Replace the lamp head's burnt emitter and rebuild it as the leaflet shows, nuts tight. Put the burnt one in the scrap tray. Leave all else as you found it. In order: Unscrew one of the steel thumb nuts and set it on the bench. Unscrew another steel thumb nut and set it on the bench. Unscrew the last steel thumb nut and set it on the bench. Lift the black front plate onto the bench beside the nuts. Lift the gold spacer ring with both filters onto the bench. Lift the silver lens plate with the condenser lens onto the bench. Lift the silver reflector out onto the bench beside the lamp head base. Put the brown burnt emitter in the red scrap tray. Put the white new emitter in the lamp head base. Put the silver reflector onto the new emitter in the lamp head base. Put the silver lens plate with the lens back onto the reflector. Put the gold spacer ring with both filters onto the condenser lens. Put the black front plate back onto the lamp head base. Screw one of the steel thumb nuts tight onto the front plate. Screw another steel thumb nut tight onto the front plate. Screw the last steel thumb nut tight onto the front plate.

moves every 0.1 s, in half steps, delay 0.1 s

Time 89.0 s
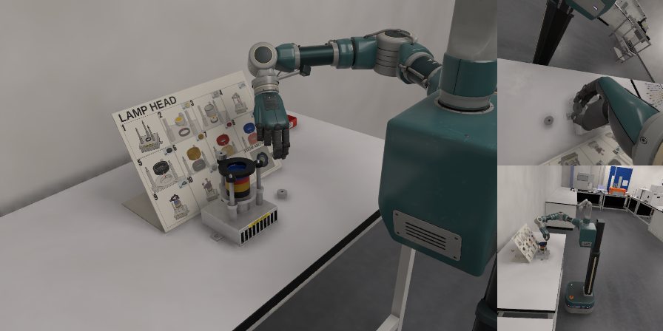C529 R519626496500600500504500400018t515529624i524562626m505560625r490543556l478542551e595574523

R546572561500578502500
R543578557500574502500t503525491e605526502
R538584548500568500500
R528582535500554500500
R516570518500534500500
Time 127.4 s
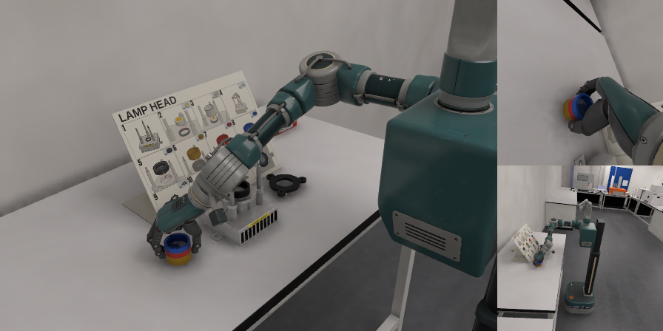C529 R460654441494599515401496488054t515511624i524580625m507579625r490542556l478542551e542578493

R502448500t500498500i500503500m500503500r500498503
R502418502498502500500t500494500i500507500m500507500r500499506l501498505e509448505
R507400505498506500500t500490500i500511500m500511500r500499505l501499503e517434510
R518396514496510498500t500485500i500515500m500516500l501498503e526438517
R529402525496514498500i500512500m500512500r500500502l501498503e535444524
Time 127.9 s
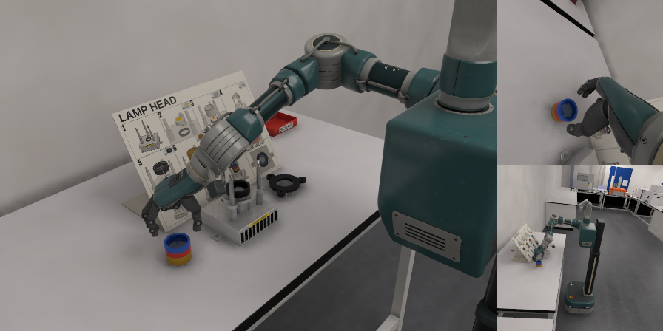C529 R461634442495599514400496492081t515498625i524595626m507594626r490540562l478540555e546566496

R541414537494516497500r500500502e546448531
R550424548492518497500r500500502
R561438559492520497500r500500502l500500501
R570448566492520497500r500500502
R575452570492520497500l500501501e586476548
